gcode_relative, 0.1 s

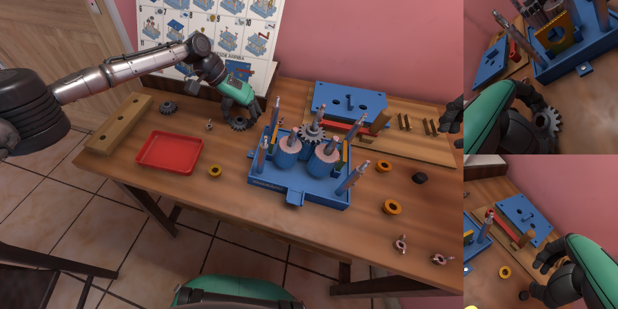R 416 -345 993, 0 0 -100, 100 4 0, 18, tips 15 30 124, 24 64 125, 6 63 125, -10 40 66, -21 39 60. L 566 38 836, -1 -2 -100, 6 100 -2, 44, tips 15 -16 124, 24 -75 125, 6 -75 125, -10 -40 62, -21 -39 55. Base. Head 6 46. Camera 141 9 1265, 58 8 -81, 11 -99 -2

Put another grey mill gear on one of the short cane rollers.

T2 G91 G1 X0.0 Y0.1 Z11.2 A0.0 B0.0 C0.0 S29.3
T2 M100 (ring) 0.1 0.1 -1.7
T2 M100 (little) 0.3 1.0 -0.8
